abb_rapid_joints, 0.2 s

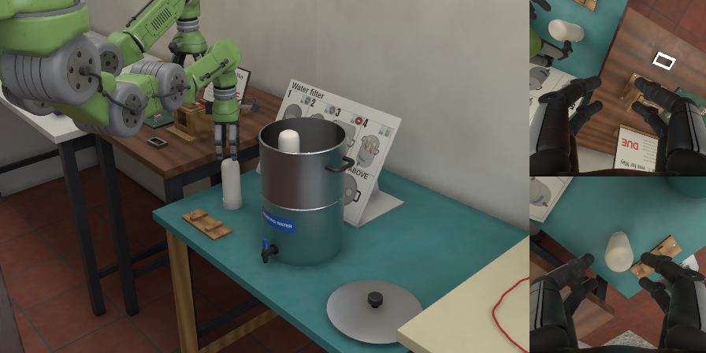R joints -36 47 26 18 144 110 -55, 569 155 171, 0 0 -100, -58 -82 0, 57, tips 19 -36 146, 18 37 147, -18 37 147, -18 -37 146. L joints 15 13 73 32 105 165 31, 560 324 310, -1 0 -100, -52 85 0, 40, tips 18 28 147, 18 -28 147, -18 -28 146, -18 28 146. Torso joints 744. Base. Camera -124 -1166 886, 46 75 -47, 85 -53 -3
T_ROB_R: MoveAbsJ [-35.9,46.8,25.6,18.0,144.3,110.0,-54.6], vmax, fine, tool0;
T_ROB_R: g_MoveTo 57.0;
T_ROB_R: Set_thumb [18.9,-36.3,146.4];
T_ROB_R: Set_index [18.4,36.7,146.6];
T_ROB_R: Set_middle [-18.4,37.1,146.7];
T_ROB_R: Set_ring [-18.4,-36.8,146.5];
T_ROB_L: MoveAbsJ [14.7,12.9,73.4,31.9,104.6,165.2,31.2], vmax, fine, tool0;
T_ROB_L: g_MoveTo 40.0;
T_ROB_L: Set_thumb [18.2,27.8,146.7];
T_ROB_L: Set_index [18.4,-28.2,146.6];
T_ROB_L: Set_middle [-18.4,-28.1,146.4];
T_ROB_L: Set_ring [-18.4,27.8,146.5];
Set_torso [743.6];
Set_base [0.0,0.0,0.0];

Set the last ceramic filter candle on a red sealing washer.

T_ROB_R: MoveAbsJ [-35.7,46.2,26.1,18.2,144.3,110.2,-54.8], vmax, fine, tool0;
T_ROB_R: g_MoveTo 56.9;
T_ROB_R: Set_thumb [18.9,-37.0,146.2];
T_ROB_R: Set_index [18.4,36.7,146.5];
T_ROB_R: Set_middle [-18.4,37.3,146.4];
T_ROB_R: Set_ring [-18.4,-36.9,146.4];
T_ROB_L: MoveAbsJ [14.5,13.0,73.2,32.0,104.6,165.2,31.3], vmax, fine, tool0;
T_ROB_L: Set_thumb [18.1,28.2,146.6];
T_ROB_L: Set_index [18.4,-28.1,146.7];
T_ROB_L: Set_middle [-18.4,-28.1,146.2];
T_ROB_L: Set_ring [-18.4,28.7,146.7];
Set_base [0.0,-0.1,0.0];
